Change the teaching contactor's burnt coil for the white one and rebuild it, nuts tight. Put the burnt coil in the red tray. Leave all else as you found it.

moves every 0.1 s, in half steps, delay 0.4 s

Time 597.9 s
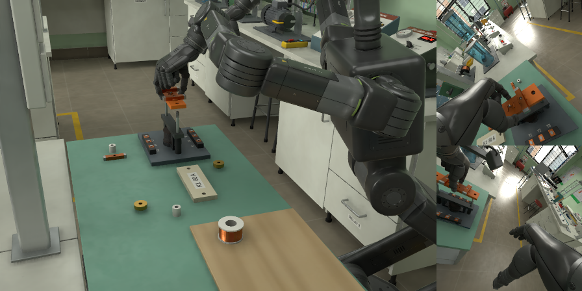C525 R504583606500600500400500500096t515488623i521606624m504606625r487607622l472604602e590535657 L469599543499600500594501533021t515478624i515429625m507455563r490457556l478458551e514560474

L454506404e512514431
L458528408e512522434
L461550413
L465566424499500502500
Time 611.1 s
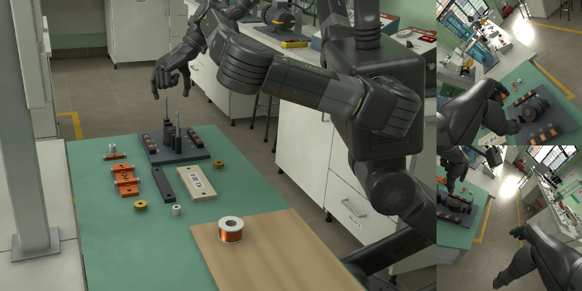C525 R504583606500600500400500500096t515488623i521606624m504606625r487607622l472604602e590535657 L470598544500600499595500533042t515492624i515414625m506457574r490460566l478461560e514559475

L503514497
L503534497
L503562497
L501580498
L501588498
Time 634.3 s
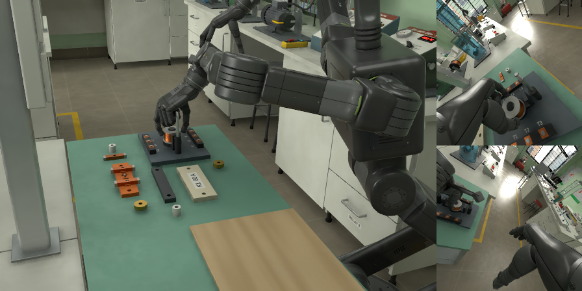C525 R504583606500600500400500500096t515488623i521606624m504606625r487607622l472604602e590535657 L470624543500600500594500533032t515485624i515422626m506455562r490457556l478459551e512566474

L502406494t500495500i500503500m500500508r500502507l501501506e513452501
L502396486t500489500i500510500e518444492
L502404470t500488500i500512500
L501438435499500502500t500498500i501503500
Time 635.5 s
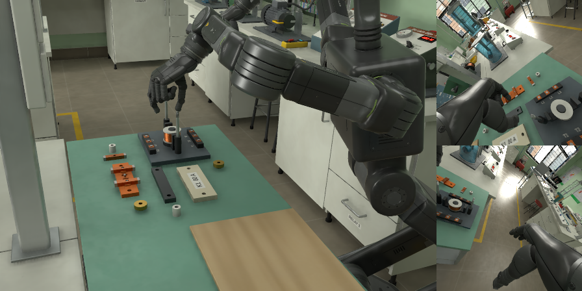C525 R504583606500600500400500500096t515488623i521606624m504606625r487607622l472604602e590535657 L470599516499600500594501533024t515481624i515427625m506456574r490460566l479461560e521554452

L501580438
L502560454
L502540470e513516479
L502518486
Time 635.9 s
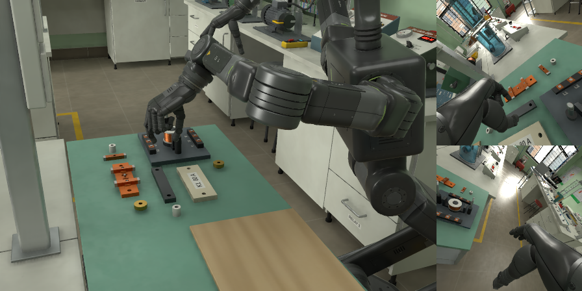C525 R504583606500600500400500500096t515488623i521606624m504606625r487607622l472604602e590535657 L469615497498600499595502533022t515479624i515427626m506456574r490459566l479461560e527564433

hold
hold
hold
hold
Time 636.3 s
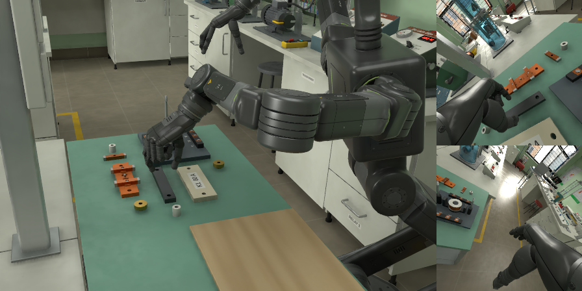C525 R504583606500600500400500500096t515488623i521606624m504606625r487607622l472604602e590535657 L470625490498600499595503533022t515479624i515427626m506456574r490459566l479461560e530569428

hold
L501514498
L498530499
L498540499
L500536497t500497500i500504500
L501524498t500494500i500506500
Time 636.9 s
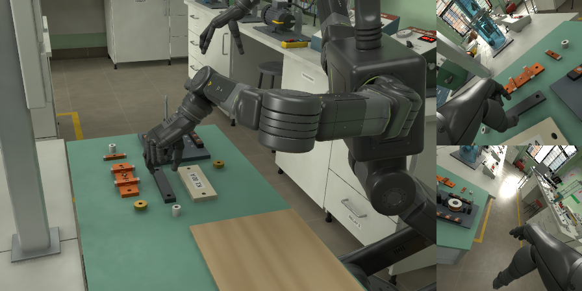C525 R504583606500600500400500500096t515488623i521606624m504606625r487607622l472604602e590535657 L470625490498600499594503533022t515479624i515427626m506456574r490459566l479461560e530569427

L501510498i500506500
Lt500495500i500506500
Lt500496500i500506500
Lt500496500i500507500
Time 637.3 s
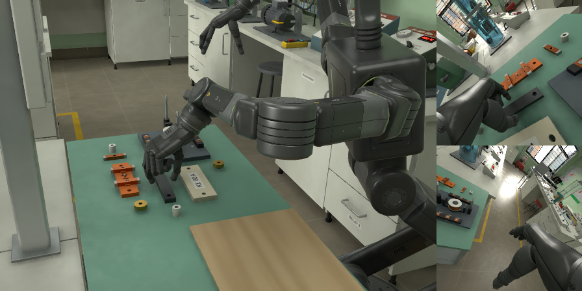C525 R504583606500600500400500500096t515488623i521606624m504606625r487607622l472604602e590535657 L469633489498600499594502533020t515478624i515428626m506456574r490459566l479461560e529574428

Lt500497499i500505498
Lt501489497i501512496m500500498r500500498l500500498
Lt502481494i503518493m500500497r500500497l500500497
Lt502479493i503520493
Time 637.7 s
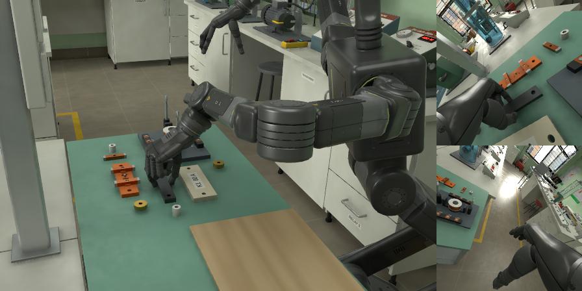C525 R504583606500600500400500500096t515488623i521606624m504606625r487607622l472604602e590535657 L469634489498600499594503533012t515473625i515434626m506456574r490459566l479461560e529574428

Lm500500497r500500497l501500497
Lm500500497r500500497
Lt502480494m500500497l500500498
L503494500m500500497r500500497l500500498
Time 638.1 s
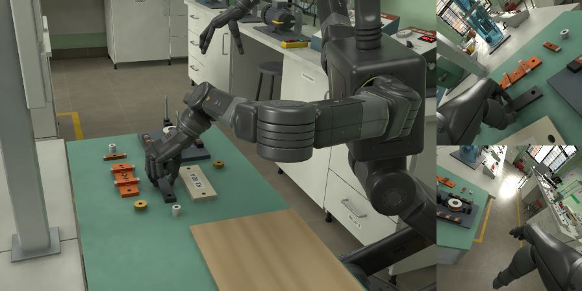C525 R504583606500600500400500500096t515488623i521606624m504606625r487607622l472604602e590535657 L469634489498600499594502533011t515472624i515436625m506456572r490460564l479461558e529574428

L503480500
L502458501m500500497r499500497l500499498
L500424506e506462500
L504398511m500500497r500499498l500499498e505450507
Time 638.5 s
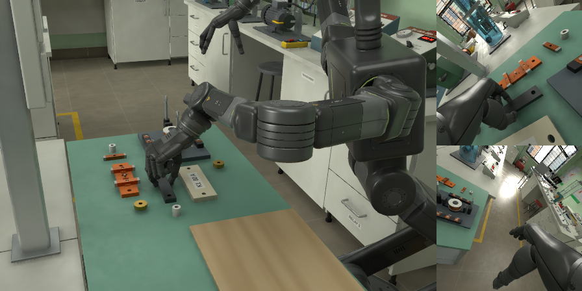C525 R504583606500600500400500500096t515488623i521606624m504606625r487607622l472604602e590535657 L469634489498600499594502533010t515471624i515436625m506456569r491460561l479461555e529574428

L503382521e500444518
L504386532m500499498r500499499l500499499e495444527
L502402552e482450545
L501418575t501480494m500499499r499499499l500499499e475454563
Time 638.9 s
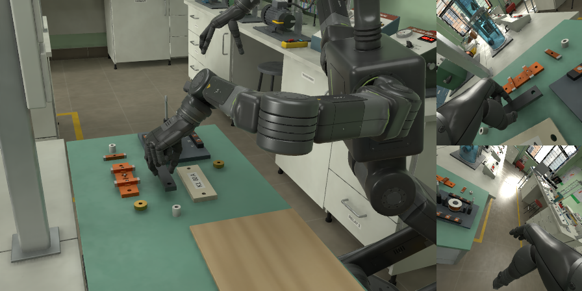C525 R504583606500600500400500500096t515488623i521606624m504606625r487607622l472604602e590535657 L469621491498600499594503533010t515471624i515436625m506456565r490460558l479460552e530567428

L504450596e463466582
L505478610e461478591
L504492617e463482600
L504496615e466490606
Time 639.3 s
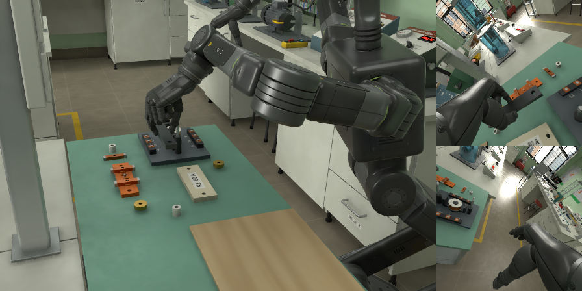C525 R504583606500600500400500500096t515488623i521606624m504606625r487607622l472604602e590535657 L469602499498600499594502533011t515471624i515436625m506455563r490459557l478459551e528559433

Re499502502 L505494610e475492602
L506496606502498501500e481498601
L504502578e488502577
L503502548e495502549
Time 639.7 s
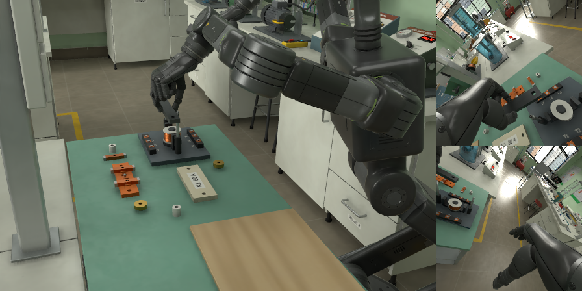C525 R504583606500600500400500500096t515488623i521606624m504606625r487607622l472604602e590535657 L470598525498600498594502533011t514471624i515436625m506455563r490458556l478458551e519553458

L503502518e499500520
hold
hold
hold
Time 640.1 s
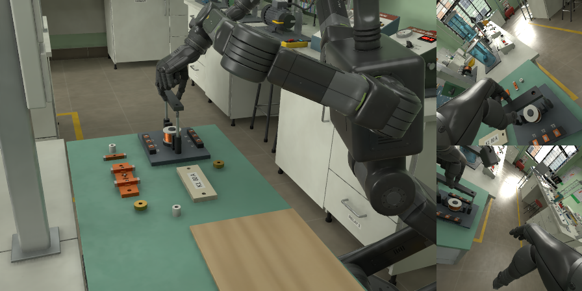C525 R504583607500600500400500500096t515488623i521606624m504606625r487607622l472604602e590535657 L470599542498600499594502534011t514471624i515436625m506455563r490458556l478458551e516553473

L501494498
hold
hold
hold
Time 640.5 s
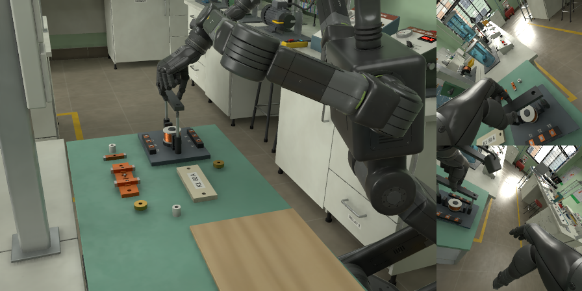C525 R504583606500600500400500500096t515488623i521606624m504606625r487607622l472604602e590535657 L470599543498600499594502534011t514471624i515436625m506455563r490458556l478458551e516553475

L503496497502500501500
L501498498
L500500497503500500500
L500502497503500500500
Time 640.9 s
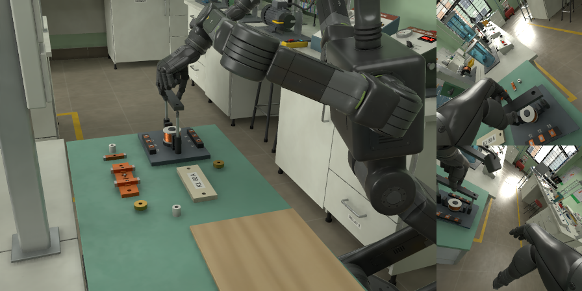C525 R504583606500600500400500500096t515488623i521606624m504606625r487607622l472604602e590535657 L470599543498600499594503534011t514471624i515436625m506455563r490458556l478458551e516553475

L503502497
L503504497502500501500
L503506497
L501508498
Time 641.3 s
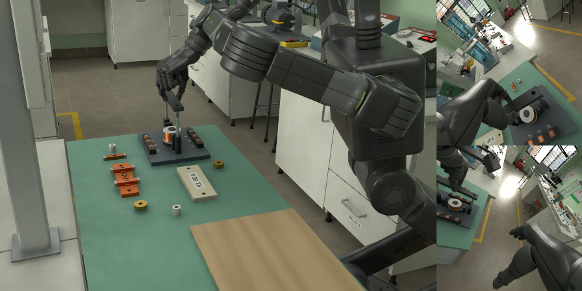C525 R504583606500600500400500500096t515488623i521606624m504606625r487607622l472604602e590535657 L470600543498600501594502534011t514471624i515436625m506455563r490458556l478458551e516553474

L503504500
hold
L503496497
hold
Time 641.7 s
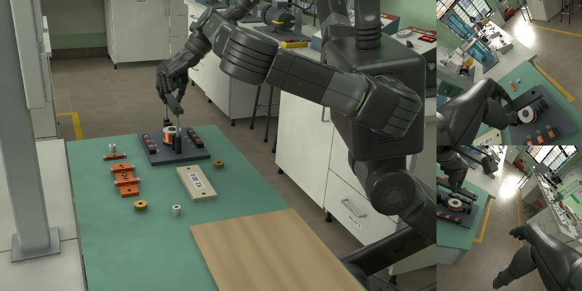C525 R504583606500600500400500500096t515488623i521606624m504606625r487607622l472604602e590535657 L470602543497600501594502534011t514471624i515436625m506455563r490458556l478458551e516554474

hold
L501512498
L503532500
L503552500
L501560498
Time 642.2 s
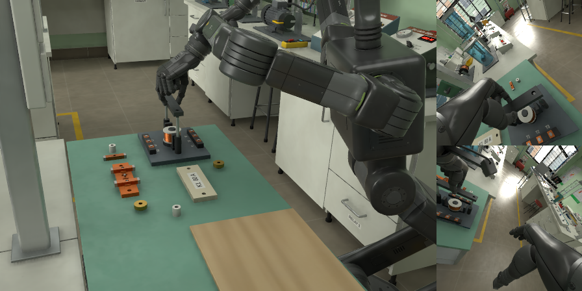C525 R504583606500600500400500500096t515488623i521606624m504606625r487607622l472604602e590535657 L470603543497600501594502534011t514471624i515436625m506455563r490458556l478458551e516555474

L503552497e493522502
L503532497
L504512498
hold
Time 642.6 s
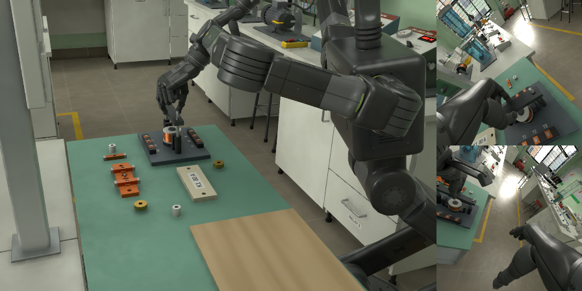C525 R504583606500600500400500500096t515488623i521606624m504606625r487607622l472604602e590535657 L470611543497600501594502534011t514471624i515436625m506455563r490458556l478458551e514558474

hold
hold
hold
L501498498t501490497i502510497r500499500
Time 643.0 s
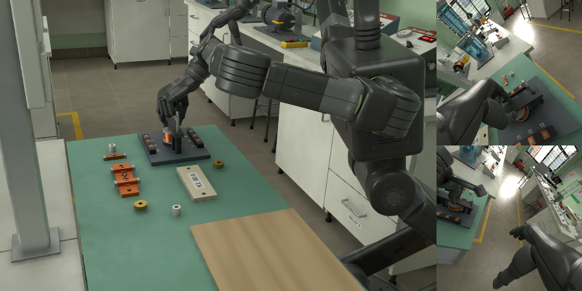C525 R504583606500600500400500500096t515488623i521606624m504606625r487607622l472604602e590535657 L470618543497600501594502534011t514471624i515436625m506455563r490458556l478458551e513562474

Lt500499500i500501500r500500499
L501498498t500501500i500499500r500501500
Lt500501500i500499500r500501500
Lt500502500i500498500
L503496497t500502500i500498500r500499500
L503484497t500506500i500493500m500502503r500501502l501502502
